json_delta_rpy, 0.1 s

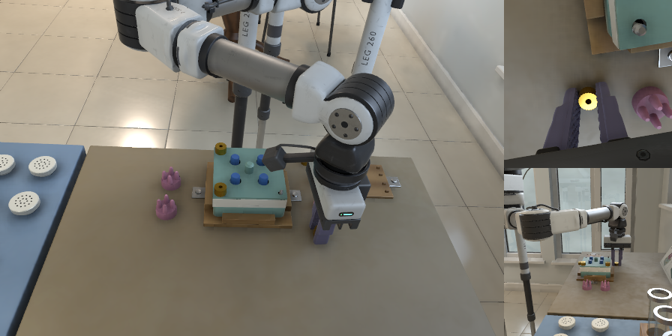R 678 164 12, -1 0 -100, -90 -43 1, 17. Base. Camera 1074 155 489, -70 -19 -69, -33 94 8

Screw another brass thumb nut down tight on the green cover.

{"arm": {"position": {"x": 0.1, "y": 0.0, "z": 4.9}, "grip": 0.10}}
